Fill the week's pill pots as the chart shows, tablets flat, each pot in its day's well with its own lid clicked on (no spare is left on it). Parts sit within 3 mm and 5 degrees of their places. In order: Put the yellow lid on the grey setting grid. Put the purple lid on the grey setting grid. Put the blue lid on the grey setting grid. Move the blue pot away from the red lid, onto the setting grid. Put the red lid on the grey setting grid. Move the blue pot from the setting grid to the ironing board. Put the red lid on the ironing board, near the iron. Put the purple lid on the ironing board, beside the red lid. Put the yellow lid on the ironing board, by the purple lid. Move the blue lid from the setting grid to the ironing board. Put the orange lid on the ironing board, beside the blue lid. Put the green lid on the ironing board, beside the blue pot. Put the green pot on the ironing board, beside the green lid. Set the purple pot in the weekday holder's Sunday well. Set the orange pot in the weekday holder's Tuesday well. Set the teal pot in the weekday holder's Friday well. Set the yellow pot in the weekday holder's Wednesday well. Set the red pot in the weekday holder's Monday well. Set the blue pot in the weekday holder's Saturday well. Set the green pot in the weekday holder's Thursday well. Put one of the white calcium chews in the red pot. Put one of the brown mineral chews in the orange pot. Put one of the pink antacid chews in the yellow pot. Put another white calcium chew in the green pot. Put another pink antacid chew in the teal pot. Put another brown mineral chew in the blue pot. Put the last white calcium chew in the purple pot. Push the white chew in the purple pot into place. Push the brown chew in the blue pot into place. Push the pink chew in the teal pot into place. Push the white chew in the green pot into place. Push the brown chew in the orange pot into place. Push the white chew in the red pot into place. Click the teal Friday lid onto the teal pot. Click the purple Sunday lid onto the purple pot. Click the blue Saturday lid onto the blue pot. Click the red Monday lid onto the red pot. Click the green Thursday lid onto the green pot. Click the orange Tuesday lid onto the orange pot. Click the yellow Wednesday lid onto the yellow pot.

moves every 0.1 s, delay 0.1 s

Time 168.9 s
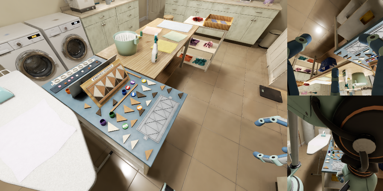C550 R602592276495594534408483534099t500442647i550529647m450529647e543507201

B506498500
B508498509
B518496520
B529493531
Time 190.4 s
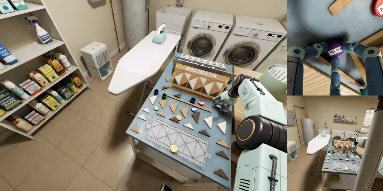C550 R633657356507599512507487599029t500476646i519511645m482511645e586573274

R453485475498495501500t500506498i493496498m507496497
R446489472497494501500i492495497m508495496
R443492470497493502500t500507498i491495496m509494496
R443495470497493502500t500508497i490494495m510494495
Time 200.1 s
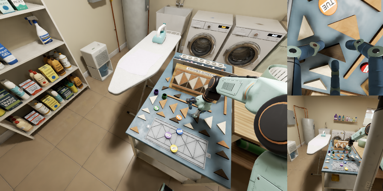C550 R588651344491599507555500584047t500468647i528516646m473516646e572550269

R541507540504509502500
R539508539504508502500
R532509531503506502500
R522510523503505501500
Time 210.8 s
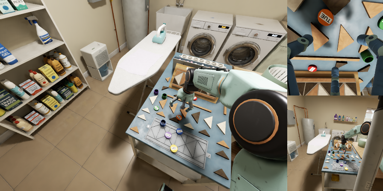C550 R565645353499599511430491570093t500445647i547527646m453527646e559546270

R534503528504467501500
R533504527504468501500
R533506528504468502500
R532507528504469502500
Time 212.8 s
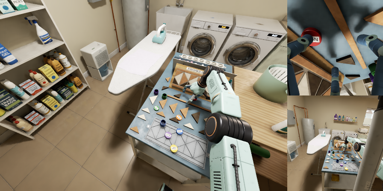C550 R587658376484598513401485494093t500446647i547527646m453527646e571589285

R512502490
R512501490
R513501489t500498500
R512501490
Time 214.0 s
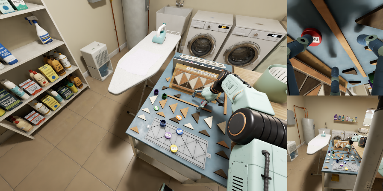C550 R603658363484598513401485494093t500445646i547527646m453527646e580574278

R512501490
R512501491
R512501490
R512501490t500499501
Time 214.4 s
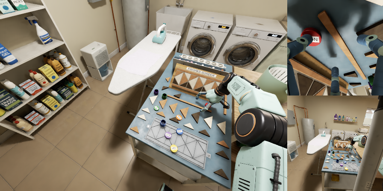C550 R608658359485598513401485494094t500444646i547527646m453527646e583571275

R511501491
R512501491
R512502490
R511502490t500498500
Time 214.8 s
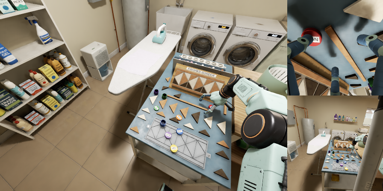C550 R613658354485598513401485494093t500446647i547527646m453527646e585569273

R507502494
hold
hold
hold
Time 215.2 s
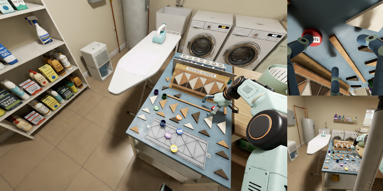C550 R616658352485598513401485494093t500446647i547527646m453527646e586568272

R502494500
R505487500498500500500t500504499i495497500m506497500
R515486502495500495500t500511499i489494500m511494500
R524492506492500491500t500511500i489494500m511494500
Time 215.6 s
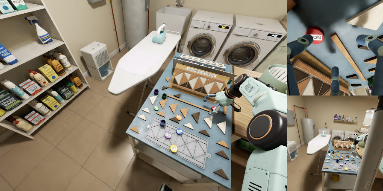C550 R619654352488599509401488494083t500450646i543525646m458525646e586570273

R525501507492500490500t500512500i490494500m510494500
R520508505494500491500t500511500i490494500m510494500
R511507503496500494500t500511500i495497500m505497500
Rt500507499i490494498m510494498
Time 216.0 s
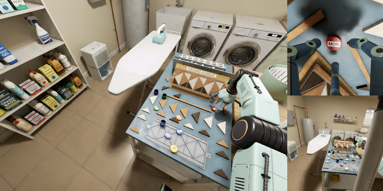C550 R628655354500600500400500495055t500464647i531518647m469518646e587588278

Rt500503500i497498500m503498500
Rt500510497i488493496m512493496
R500501500t500501500i499500500m501500500
R500506500t500498501i503502501m497502501
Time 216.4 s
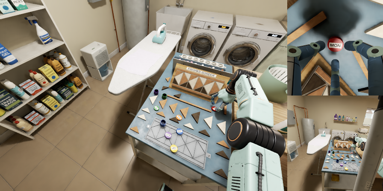C550 R628656354500600500400500495036t500472645i522513644m478513644e587589278

R500512499
R500514499
R500513500t500505501i496497501m504497501
R500510500t500503499i497498499m503498499
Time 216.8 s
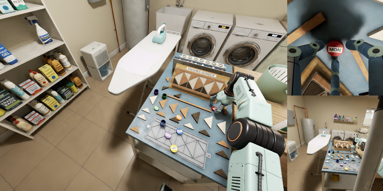C550 R628661354500600500400500495046t500469647i527516647m473516646e587590278

R500506501t500513496i484491494m515491494
R500503500t500505500i496498500m504498500
Rt500500501i500500501m499500501
Rt500511495i487492494m513492494
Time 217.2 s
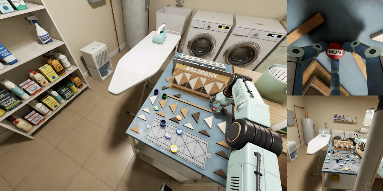C550 R628663354500600500400500495036t500474647i522513646m478513646e587591278

Rt500522488i473484483m527484483
Rt500527485i468481477m533481477
Ri469482479m532481478
R500499500t500525487i470483480m531481479
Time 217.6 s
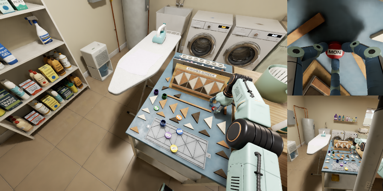C550 R628662354501600500400501495024t500480643i517509643m483510643e587590278

R500491500t500519490i474486482m526484482
R499476499t500520489i473485481m527484481
R497458494500502500500
R495447486500504500500
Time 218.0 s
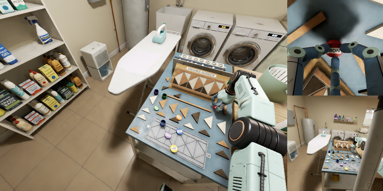C550 R627652353500600500400500496024t500480643i517509644m483510644e586582277

R492445478500507500500
R489447471500509501500
R486453464500510501500
R485457459499512500500
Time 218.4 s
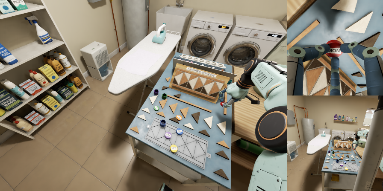C550 R623629341500600501400500509024t500480643i517510644m482510644e582551265

R484463457499513500500
R483467455499514501500
R483471453499514501500
R482473451499515500500
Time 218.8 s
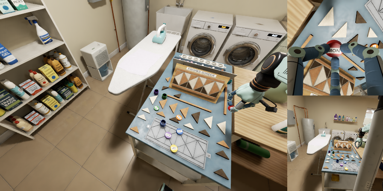C550 R615615321500600501404500529024t500480643i517510644m482510644e574529247

R481476450498515500500
R481478449498516501500
R481481450499516501500
R481484450499515500500
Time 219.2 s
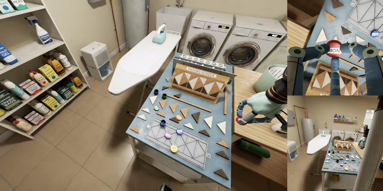C550 R607605299500600501414500551024t500480643i517510644m482510644e564515228

R481486448499515500500
R481488448499516501500
R481492449499516501500
R482495451499515501500
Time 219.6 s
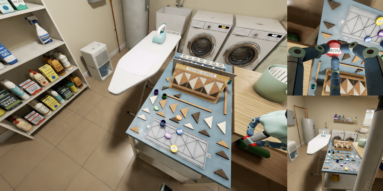C550 R598600276500600501428499570024t500480643i517510644m482510644e552508208

R486500462498512500500
R491505475498508500500
R496504488
hold
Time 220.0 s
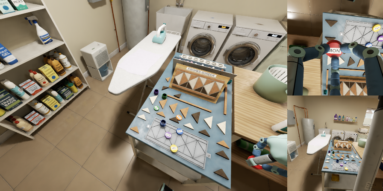C550 R593601263500600500438500578024t500480643i517510644m482510644e545507199

hold
hold
R497511508
R492523517
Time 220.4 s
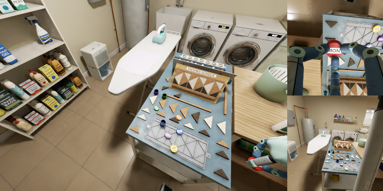C550 R593603265500600500438500578024t500480644i517510644m482510644e546507200

R486531525500498500500
R480535528500496500500
R474535528501494500500
R469533527501493500500
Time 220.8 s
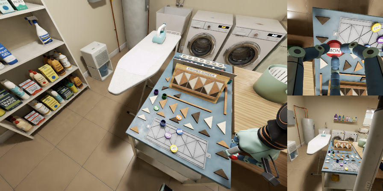C550 R584618276500600499434501575024t500480644i517510644m482510644e553509210

R466530525501493500500
R464528524501492501500
R462526522501491501500
R460524520501491501500
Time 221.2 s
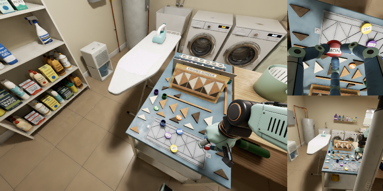C550 R569630287500600499425501566024t500480644i517510644m482510644e556512222

R457524519501491501500
R456523519501491500500
R456522517500491500500
R455522516500491501500
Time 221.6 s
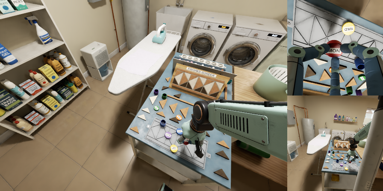C550 R549641295501600499417501555024t500480644i517510644m482510644e553516235

R455522514501492501500
R455523512501493501500
R456524509
R460524506501498501500
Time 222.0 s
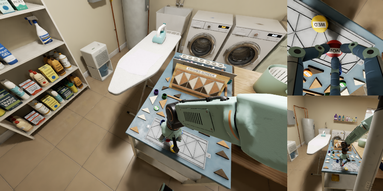C550 R530651300501600499412501547025t500480644i517510644m482510644e545523247

R475521502
R488517500
R496510500
hold
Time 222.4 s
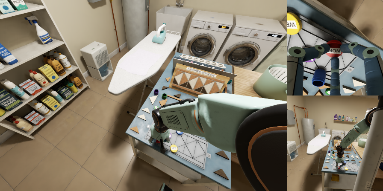C550 R522658301500600500411500546025t500480644i517510644m482510644e541526253

hold
hold
Rt500518491i476486484m525485483
Rt500506497i489493494m512493493
Rt500492502i506503502m495503501
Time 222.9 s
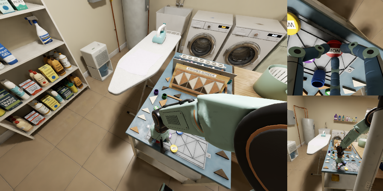C550 R522658301500600500411500546025t500479644i517510644m482510644e541526253

Rt500487503i512507503m489507503
Rt500485503i514509503m486508503
Rt500493501i509505501m491505501
Ri503502500m497502500
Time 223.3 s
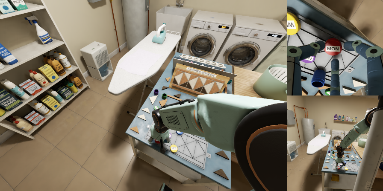C550 R522658301500600500411500546050t500466647i528516646m472516647e541526253

hold
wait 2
R500491500
R501482502
R505475511500501500500t500507499i492495498m508495498
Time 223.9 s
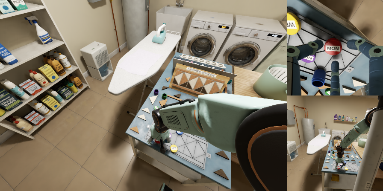C550 R522656301500600500411500546053t500466647i530517646m470517646e542525250

R510474524500504500500t500503500i498499500m502498500
R516478540500506500500t500510497i488493496m512493496
R520486549499507500500t500499500i502501501m498501501
R518496543500507500500t500497501
